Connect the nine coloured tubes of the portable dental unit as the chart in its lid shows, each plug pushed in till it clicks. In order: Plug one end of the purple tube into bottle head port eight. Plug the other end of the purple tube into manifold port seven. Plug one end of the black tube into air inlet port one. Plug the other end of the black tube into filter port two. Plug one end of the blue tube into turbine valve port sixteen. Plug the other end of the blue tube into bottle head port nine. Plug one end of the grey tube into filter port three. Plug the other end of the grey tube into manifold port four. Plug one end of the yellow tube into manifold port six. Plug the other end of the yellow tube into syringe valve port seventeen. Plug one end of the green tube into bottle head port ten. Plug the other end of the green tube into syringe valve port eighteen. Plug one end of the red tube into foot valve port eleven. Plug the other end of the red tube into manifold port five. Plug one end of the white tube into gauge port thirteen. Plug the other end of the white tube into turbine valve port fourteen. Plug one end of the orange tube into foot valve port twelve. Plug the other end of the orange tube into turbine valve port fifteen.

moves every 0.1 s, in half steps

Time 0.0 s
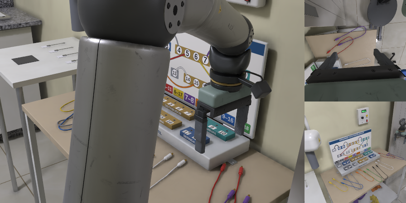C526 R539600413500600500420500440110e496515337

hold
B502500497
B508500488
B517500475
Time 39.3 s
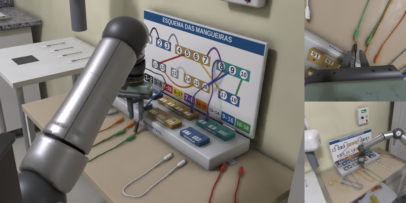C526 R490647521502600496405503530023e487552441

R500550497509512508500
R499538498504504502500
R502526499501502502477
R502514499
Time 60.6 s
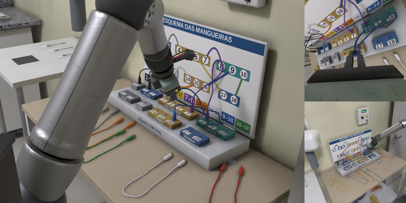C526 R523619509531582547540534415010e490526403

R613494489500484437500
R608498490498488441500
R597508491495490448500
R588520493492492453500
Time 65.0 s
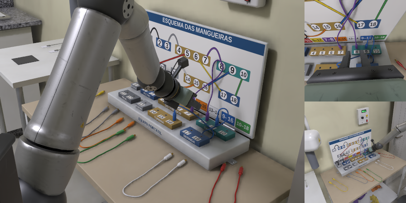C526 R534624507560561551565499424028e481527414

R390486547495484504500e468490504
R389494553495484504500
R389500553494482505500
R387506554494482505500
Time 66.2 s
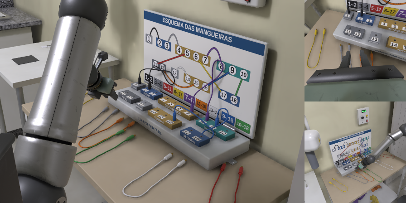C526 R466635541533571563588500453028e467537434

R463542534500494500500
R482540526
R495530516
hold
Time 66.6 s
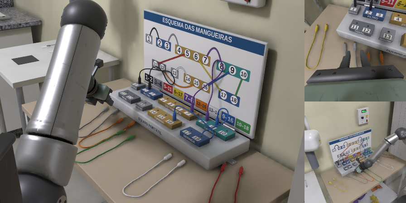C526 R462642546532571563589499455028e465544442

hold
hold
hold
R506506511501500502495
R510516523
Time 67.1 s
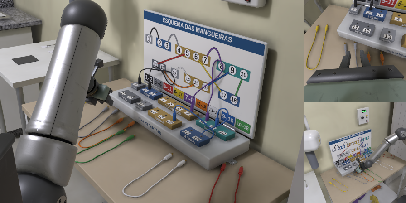C526 R462642547532570564589500455023e465544442

R516528533
R518534539
R518542537
R515546529
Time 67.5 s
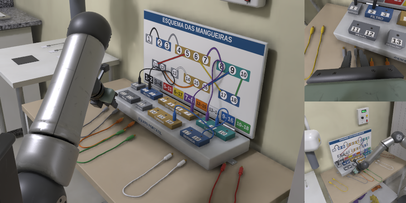C526 R466650554532570563589500455023e467553448

R508540517
R502528506
R500514500
R500506500
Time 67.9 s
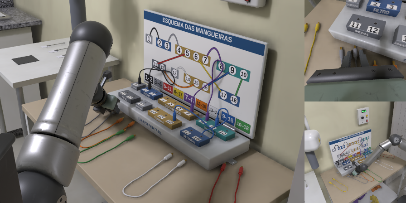C526 R467656557532570564589500455023e467558452

hold
R500500500500500500477
hold
hold
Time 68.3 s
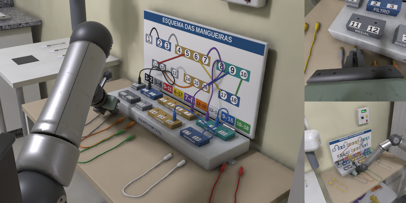C526 R467657557532570564589500455010e467558452

hold
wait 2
R496482498
R495464496e505480486
R495450494e505472481
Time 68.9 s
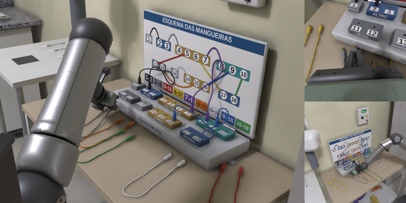C526 R466651556532570564589500455010e467556450

R498440494500504503500e502466476
R499432496508520517500e503466475
R507434500517540532500e507472477
R512442503524554545500
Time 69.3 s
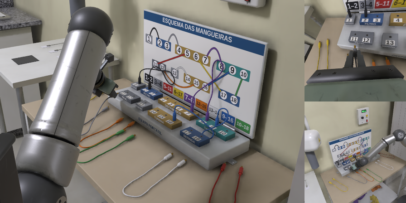C526 R467637555533570563576520438010e468548445

R516446505527562552500
R525452506529566554500
R529456508529568554500
R533460510530566552500
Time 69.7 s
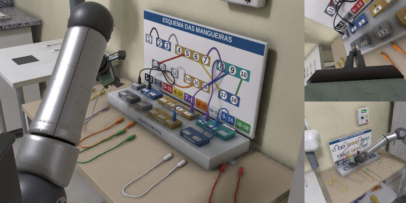C526 R473626557536571561521558421010e469545442

R539462511531566554500
R543468513531566554500
R545472513532568551500
R547480515532568551500e512508503
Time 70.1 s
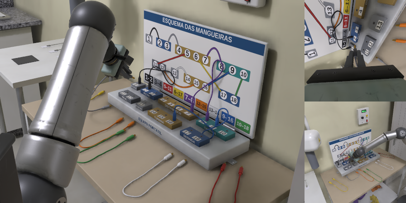C526 R482620560538571559457571443010e470545441

R549484515535566552500
R552490518535566552500
R547494519535566552500
R549500521536568550500
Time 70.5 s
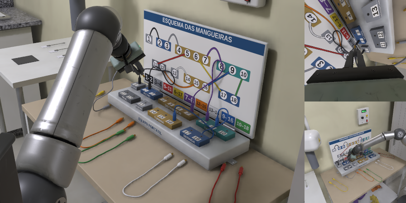C526 R494618564540571558415552495010e472548443

R550502522536568550500
R545510523536566550500
R544520521535564546500
R537534519530554540500
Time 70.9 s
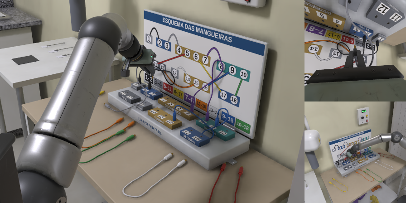C526 R503621569543571556414513549010e473554448

R532546516523540530500e510540523
R520548510512522516500e508532517
R508540504e503520510
R501522502
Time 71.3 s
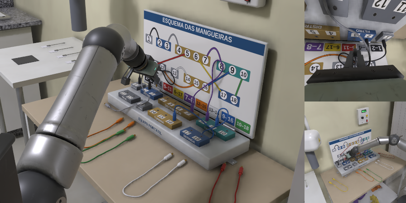C526 R507630571543571556421500561010e474561452

R503508500500500500500
R500500500
hold
hold
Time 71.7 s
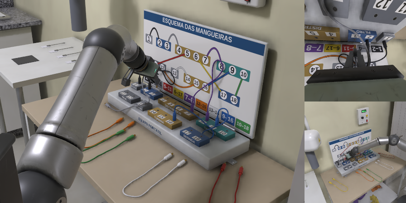C526 R508631571543571556421500562010e474562452

hold
hold
hold
R499510498502500499500
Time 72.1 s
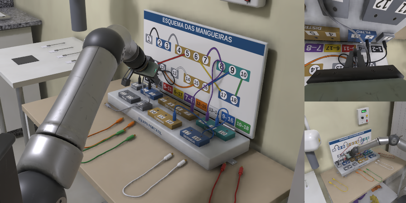C526 R508631571543571556421500562010e474562452

R499520498504502499500
R497522500
R500520500
R502518499
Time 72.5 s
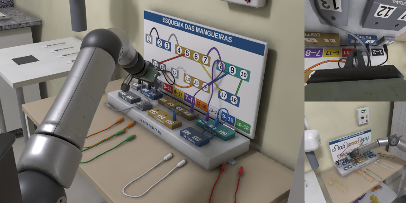C526 R507636570544570557422499562010e472562453

R500516500
R500514500
R500516500
R500520500
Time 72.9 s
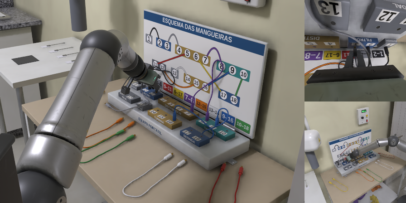C526 R507638571544569557422499562010e472563454

R500524500
R499528498
R499530498
R500526500
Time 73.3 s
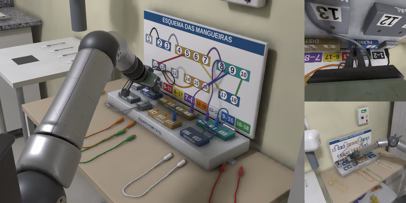C526 R507639571545568558422499562010e471564454

R499520498
R499512498
R499502498
R499500498
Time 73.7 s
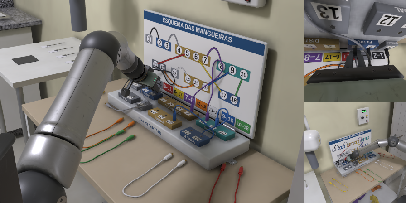C526 R507639571544569557422499562010e471564454

R499500498498500501500
hold
hold
R499500498500500500514
hold
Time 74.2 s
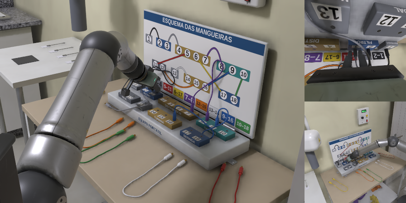C526 R507640570544569557422499562024e471564454

hold
hold
R499492498
R494478492
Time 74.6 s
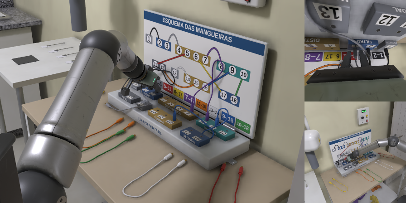C526 R507638570544569557422499562024e471563454

R485464484
R476454478
R462448476490488497500
R444444473477470493500
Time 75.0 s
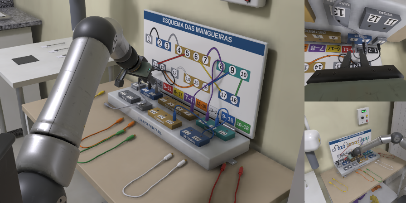C526 R500628565542572556417504556024e470554449

R422454471466450488500e527464466
R399472477459434486500
R389496490457424487490
R385520505461418489500
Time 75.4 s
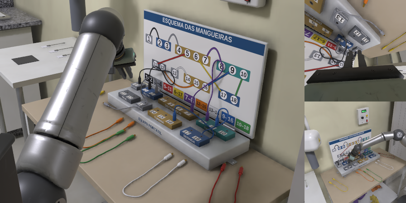C526 R477623561522584549403523504014e474550444

R397548514465416491500
R419570512472420494500
R446580509481432495500
R475578507489452499500
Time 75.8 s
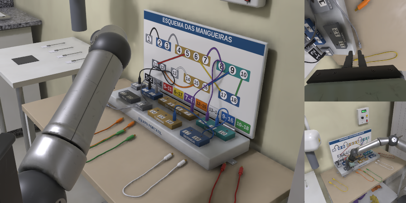C526 R462638564502592539418524448014e477564453

R492570506494472499500e519556521
R500558507
R503546508500498500500
R504538505
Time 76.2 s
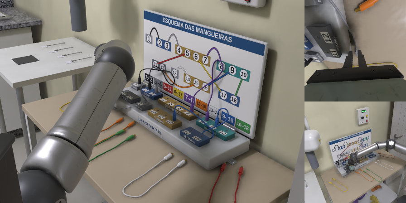C526 R462650565499593538422523441014e479574456

R505534504
R504528502
R503522500
R500516500
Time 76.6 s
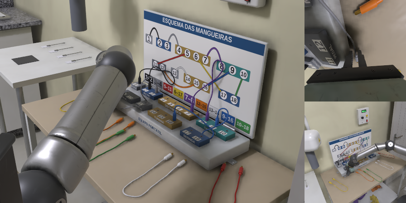C526 R463656565499593538422523441014e479577457

R499510498495502509500
R495506496484506522500
R492504493484514528500
R480504487492522526500
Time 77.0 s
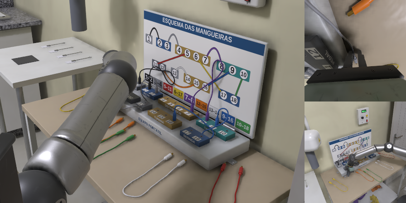C526 R461658564486594530416505447014e480583459

R473500485505530519500
R471498485517534515500
R472498484524532512500
R476498485527528509500
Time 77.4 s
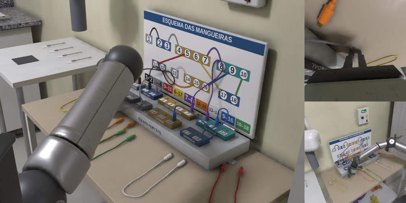C526 R456657561485589543406501466014e484573454

R484496489520518507516
R500494497
R511494501501502502500
R507498502
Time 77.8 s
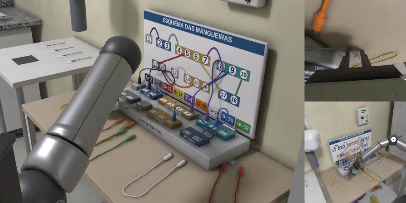C526 R455656560486584553403500475030e483566451

hold
hold
hold
hold
hold
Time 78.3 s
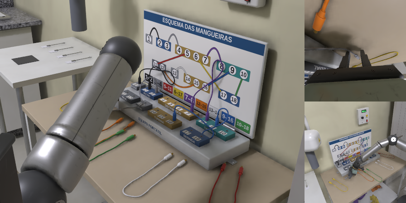C526 R455656560486584553403500475030e483566451

R496500508496490498500
R492502519491478495495
R489504529484466492500
R488502530481460492500
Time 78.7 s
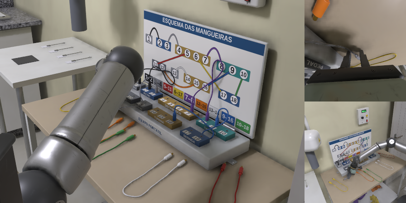C526 R453656564482588544408501460025e484576455

R490504526485468494500
R492504519492482496475
hold
R500500503
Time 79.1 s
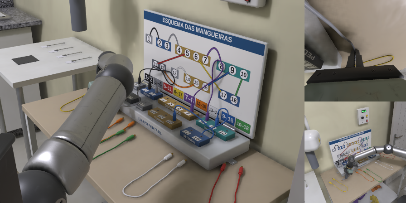C526 R452657568478592534416500445003e478587460

hold
hold
hold
R492498483
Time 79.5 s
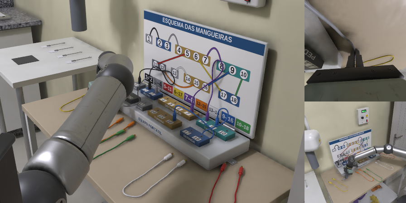C526 R452657568478591534416500446003e478586460

R486498465
R484498457e533462477
R483504458498500501523e527468479
R488504471
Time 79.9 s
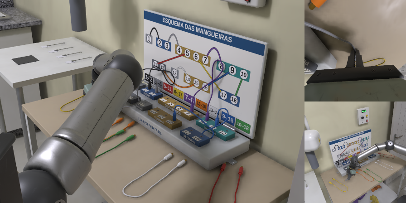C526 R448657560478591534416500446003e484578456

hold
R500500500
R500496500
R498486501503500500500
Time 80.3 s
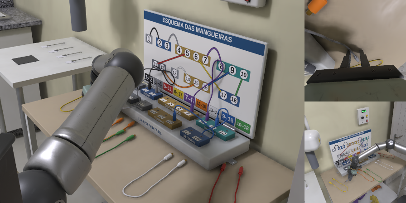C526 R448657558478591534416500446026e485577455

R498474501505500504500
R496458505512500509503
R496450511519500511500
R493448513520500513500
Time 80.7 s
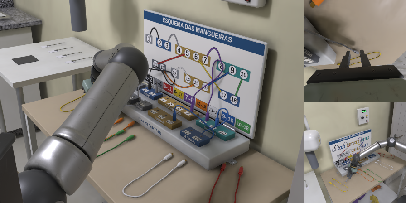C526 R447649560473587542416501446029e488572452

R491458512516498511500
R496476508509498505500
R500492503
hold
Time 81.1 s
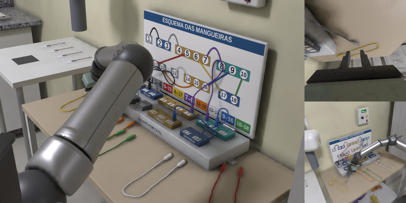C526 R446643561469582548416501445029e491571450

hold
hold
R495510506497484490494
R490520513494466479500
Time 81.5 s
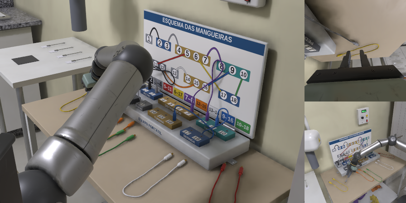C526 R446643562469583546419503441022e490572451

R487530515492448470500
R488532514490436465500
R490538513491444472500
R492540509493460480500
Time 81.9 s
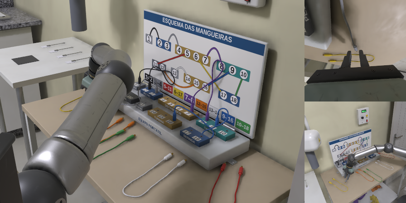C526 R443651565473592528452512413023e477586461

R496536505497480490500
R497526502500494497477
R501514502
hold
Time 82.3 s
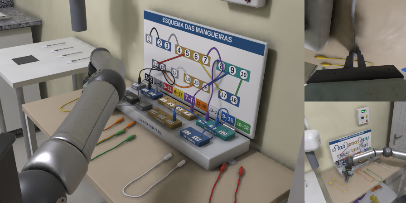C526 R443656566475594524461513409011e473591463

hold
hold
hold
R501486502
R503468500
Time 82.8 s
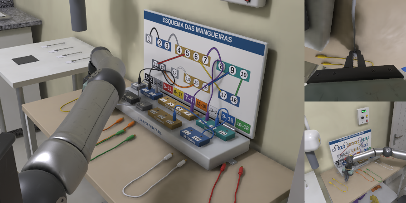C526 R443654566475594524461513409010e473591463

R504452499
R510444497499500498500
R520432497501498492500e501470492
R532424496505492484500
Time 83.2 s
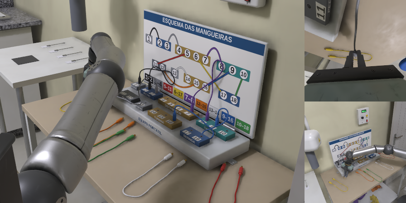C526 R446641565479594525463516408010e472585462

R555424493507486467500
R573426490509480453500
R585434485507476447500
R597446481505476444500
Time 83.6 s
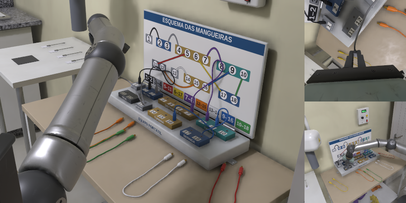C526 R463625563508595530487531406010e473571457

R603458479502478443500
R606466477499478443500e518454471
R608478480495478444500e517468477
R611486483492480443500e509476483
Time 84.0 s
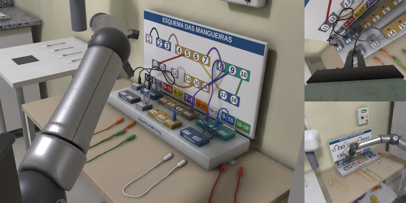C526 R487619558543584532517528405010e477561451

R610492489489482443500e504488492
R608500493487484444500
R599512497485488448500
R584524501487490457500
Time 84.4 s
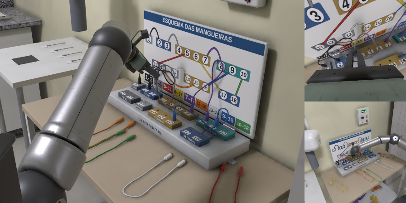C526 R510620557570565531535507407010e478560450

R561538504491494472500
R541548501495498486500
R521546501498500494500
R509538498
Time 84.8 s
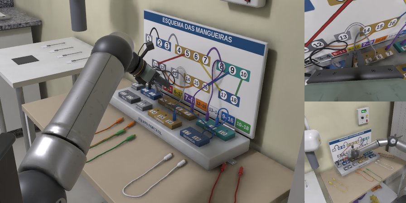C526 R518629557576558530537500407010e478566453

R502522499e508510501
hold
hold
hold
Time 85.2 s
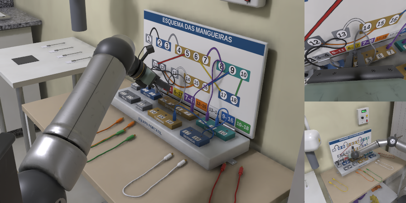C526 R518631557576558530537500407010e479568454

R500510500502498496500
R500520503501496492500
R500522503
R500520500
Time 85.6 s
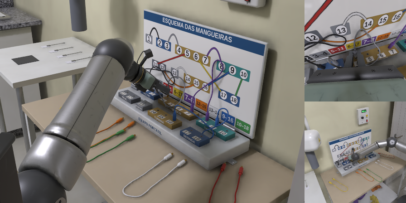C526 R518635557577555532539499408010e478569454

R499518498
R498518501
R500516500
R500518500
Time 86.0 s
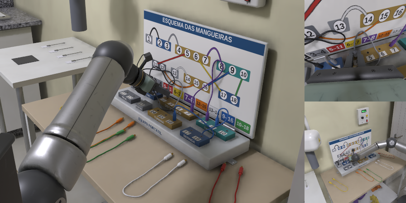C526 R518638557577555532539499408010e478570455

R500520500
R500524500
R500528500
R500530500
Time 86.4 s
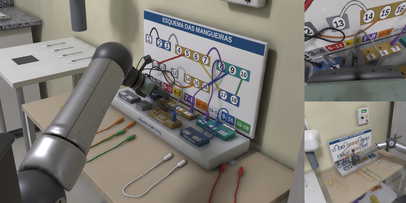C526 R518639557578553532539500408011e478571456

R500522500
hold
R500514500
R500504500
hold
